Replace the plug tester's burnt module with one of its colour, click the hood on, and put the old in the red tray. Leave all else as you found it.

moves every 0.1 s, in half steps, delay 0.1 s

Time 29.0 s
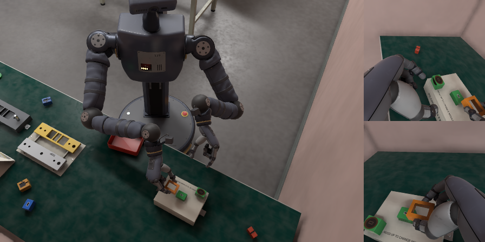C557 R503772350563571468454500411019t516524624i515569625m506545562r490543556l478541551e418766422 L531759373460565435415500552037t515489624i515419626m506456574r490460566l478461560e575784452

R540506481501502498500
R540508481
R529512485
R516514490e514494498
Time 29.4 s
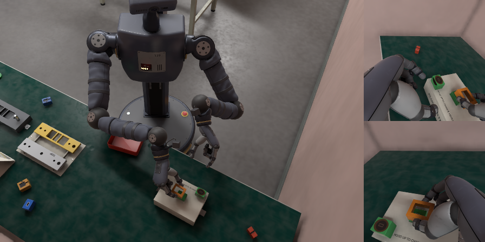C557 R512773346563571468454501411019t516524624i515569625m506545562r490543556l478541551e426765421 L531759373460565435415500552037t515489624i515419626m506456574r490460566l478461560e575784452

R507512494
R503508499
R502510501
R500510500
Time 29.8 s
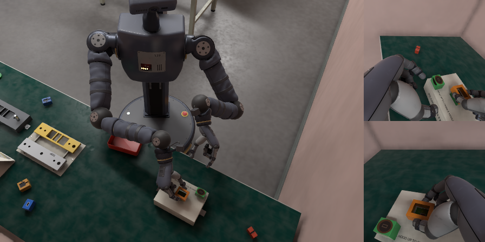C557 R513776345563571468453501411019t516524624i515569625m506545562r490543556l478541551e427765421 L531759373460565435415500552037t515489624i515419626m506456574r490460566l478461560e575784452

R498512499
R499514502
R499512502
R500510500
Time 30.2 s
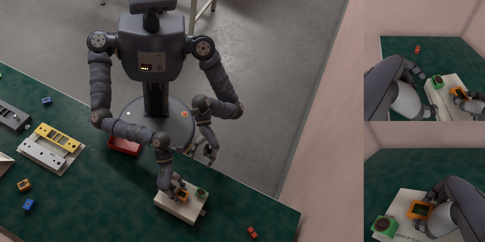C557 R513779345563571468453501412018t516524624i515569625m506545562r490543556l478541551e427766422 L531759373460565435415500552037t515489624i515419626m506456574r490460566l478461560e575784452

R500508500
Rt503540482
hold
hold
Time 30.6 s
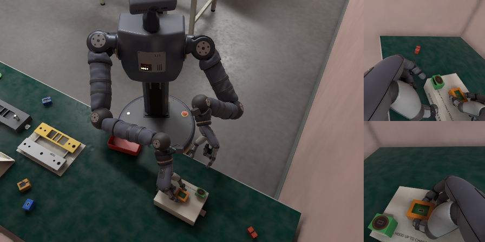C557 R513780345563571468453501412018t516524624i515569625m506545562r490543556l478541551e427767422 L531759373460565435415500552037t515489624i515419626m506456574r490460566l478461560e575784452

R500510500501496498500
R500520500501494498500
R497528501
R500534500
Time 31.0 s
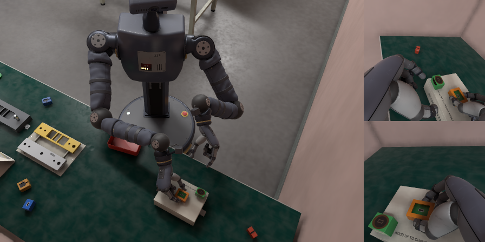C557 R513780345565569469456501410018t516524624i515570625m506545562r490543556l478541551e426768422 L531759373460564435415500552037t515489624i515419626m506456574r490460566l478461560e575784452

R501542498
R501548498
R501548498
R501544498
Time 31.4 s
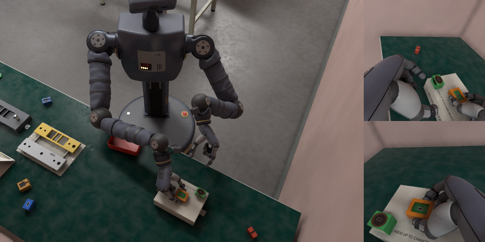C557 R513781346566568468456500410017t519526623i516571625m506545562r490543556l478541551e425769423 L531759374460564435415500552037t515489624i515419626m506456574r490460566l478461560e575784452

R502530496507504503500
R502518496507506503500
R502506496e507488494
R499496497505504503500
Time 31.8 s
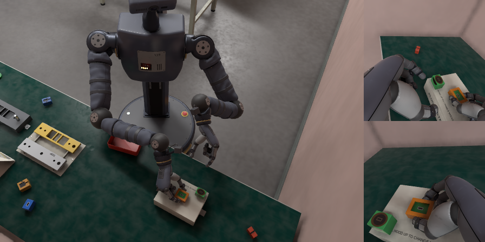C557 R513781346564569467455500411017t518526623i516571625m506545562r490543556l478541551e426768423 L531759373460564435415500552037t515489624i515419626m506456574r490460566l478461560e575784452

R499494497
R499492497t504538483i507458481
R498492499
hold
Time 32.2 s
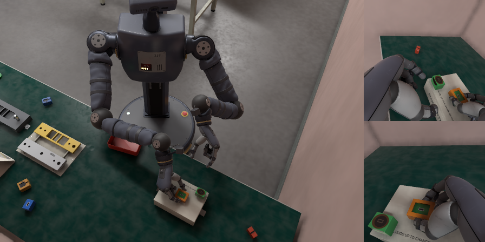C557 R513780345563571468454502411018t515525623i515571625m506545562r490543556l478541551e427767422 L531759373460565435415500552037t515489624i515419626m506456574r490460566l478461560e576784453

hold
R498496499t503521494i504477494
R498498499t501500500i501500500
Rt500499500i500502500
Rt500498500i499503500
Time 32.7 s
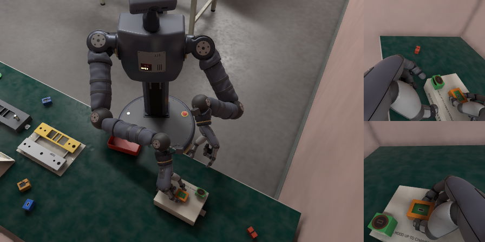C557 R513780345563570468453502412021t515522624i515572625m506545562r490543556l478541551e427767422 L531759373460565435415500552037t515489624i515419626m506456574r490460566l478461560e575784452

Rt500498500i499504500
Rt500492499i500507500m500499503r500499502l500499501
Rt500492500i500505500m500499506r500499504l500498505
Rt500495500i500501500
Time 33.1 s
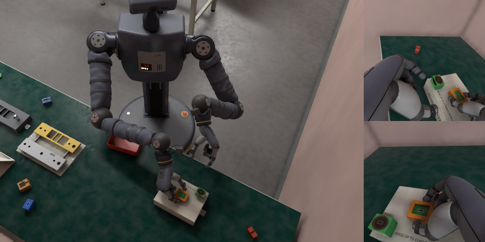C557 R513780345563570468453502412031t515516624i515579625m506544565r490542558l478540552e427767422 L531759373460565435415500552037t515489624i515419626m506456574r490460566l478461560e575784452

Rt500499501i500499500m500500506r500499506
R500498500m500500506r500499505l501500502
R500484500t500501500m500499505r500499505l501500502
R496466500500498500500t500501500r500500502
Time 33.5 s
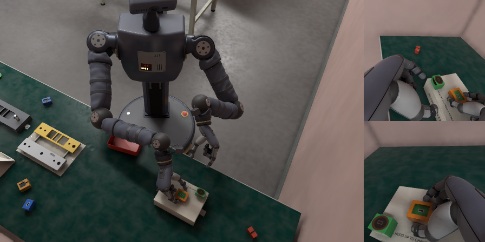C557 R513779345563570468453502412031t515515624i515578625m506544573r490540565l479539557e427766422 L531759373460565435415500552037t515489624i515419626m506456574r490460566l478461560e575784452

R477452502498490499500r500500501l500500502
R452448499499482497500m500500501r500500501 L499500497
R427454496498474495500l500500502e410490497 L501506485501500498500
R413466496498468495500e398492505 L503516470504498497500
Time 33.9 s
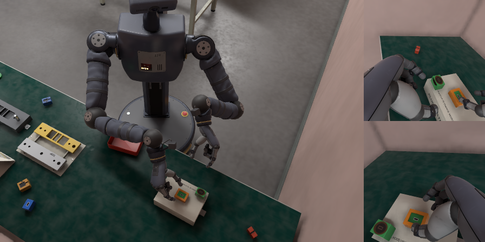C557 R504769345568569475464501407030t515515624i515578625m506543574r490540566l478539559e416764420 L531760372460565435415500552037t515489624i515419626m506456574r490460566l478461560e575784452

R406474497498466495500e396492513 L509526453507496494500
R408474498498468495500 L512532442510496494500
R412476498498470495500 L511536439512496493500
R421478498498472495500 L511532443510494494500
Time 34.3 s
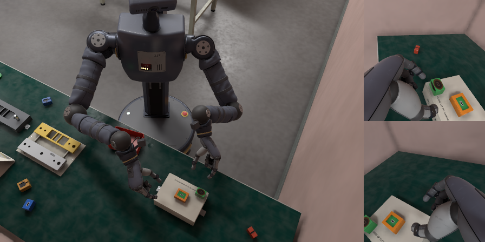C557 R485763345574566490487500401030t515515624i515578625m506543574r490540566l478539559e396762424 L534766360465571439413500550037t515489624i515419626m506456574r490460566l478461560e573783448

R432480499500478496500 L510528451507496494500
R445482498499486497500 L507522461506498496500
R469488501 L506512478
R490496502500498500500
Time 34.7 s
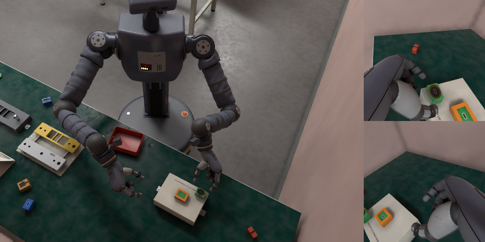C557 R474759345577564498498500400030t515515624i515578625m506543574r490540566l478539560e388760426 L536771352468575442412500548037t515489624i515419626m506456574r490460566l478461560e570781445

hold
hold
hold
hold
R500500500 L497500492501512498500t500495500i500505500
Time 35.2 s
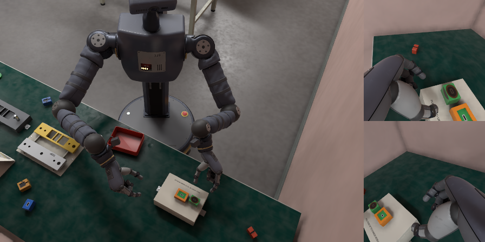C557 R474759345576564499498500400030t515515624i515578625m506543574r490540566l478539560e388760426 L536771352468575441412500548037t515489624i515419626m506456574r490460566l478461560e570781445

L496500485500524496500e521488503
L499498484500532496500
L499498488503536495500t500495499i500506499l500500499
L497500488503536495500t500499500i500500499l501500500
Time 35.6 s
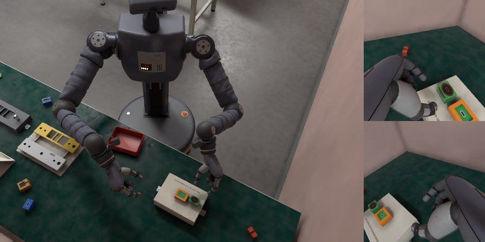C557 R474759345576564499498500400030t515515624i515578625m506543574r490540566l478539560e388760426 L535771349459577450425502566029t515484624i515424625m506456574r490460566l478461560e575779446

L497500488501536494500i500499500
L497498488501538494500
L499498488501538494500
R500500500 L500498487501536494500
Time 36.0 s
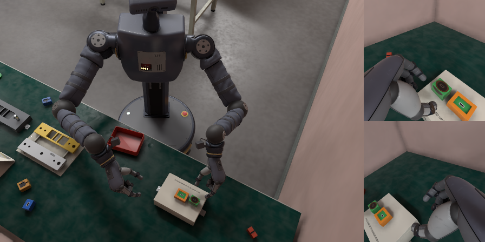C557 R474759345576564499498500400030t515515624i515578625m506543574r490540566l478539560e388760426 L534771347451579464445505584029t515484624i515423625m506456574r490460566l479461560e579775447

L497500488503536495500
L495498487503536495500
L497498488503536495500
L497498488501536494500
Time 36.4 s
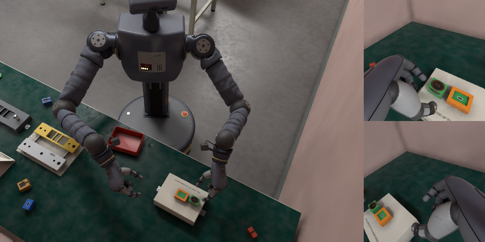C557 R474759345576564499498500400030t515515624i515578625m506543574r490540566l478539560e388760426 L533771345447582479470505595029t515484624i515423625m506456574r490460566l479461560e580771444

L495500487501536494500
L495500487501538494500
L495498487501538494500
L495498487501536494500
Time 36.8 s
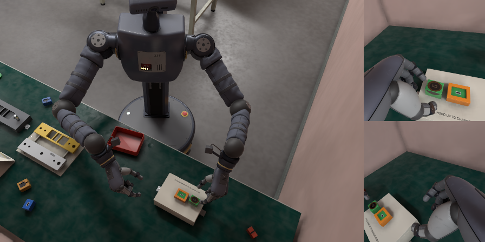C557 R474759345576564499498500400030t515515624i515578625m506543574r490540566l478539560e388760426 L532771343447584495497505600029t515484624i515423625m506456574r490460566l479461560e578766440

L495498487503536495500
L495500487503536495500
L495500487501536494500
L493500486501536494500
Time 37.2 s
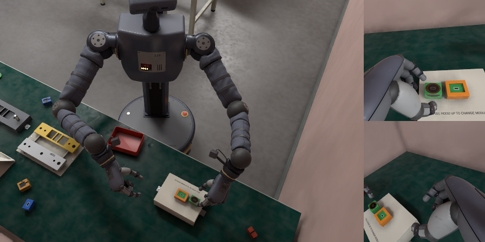C557 R474759345576564499498500400030t515515624i515578625m506543574r490540566l478539560e388760426 L531771340451586510524503597029t515484624i515423625m506456574r490460566l479461560e572759432

L493498486501536494500
L492498485501536494500
L492498485501532494500
L495500491500518496500
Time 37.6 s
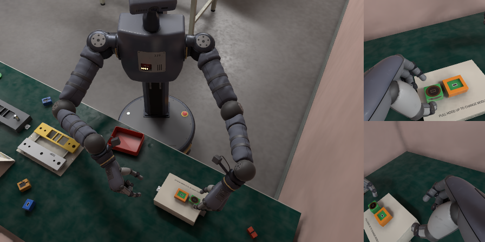C557 R474759345576564499498500400030t515515624i515578625m506543574r490540566l478539560e388760426 L530771337458588522548500588029t515484624i515423625m506456574r490460566l479461560e561747424

L499500497
L503502499
L503500499500500500500
hold
